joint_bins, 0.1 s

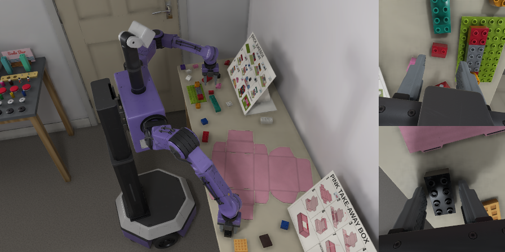R joints 167 44 -56 108 148 35 -115, 255 -608 18, 0 0 -100, 88 -47 0, 48. L joints 89 58 89 107 -57 -108 -25, 492 244 98, 0 0 -100, -95 31 0, 48. Torso joints 682. Base. Camera -57 -1244 1479, 17 65 -74, 95 -31 -5

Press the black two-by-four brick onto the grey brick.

128 128 128 128 128 128 128 131 128 128 128 128 128 128 128 131 128 128 128 128
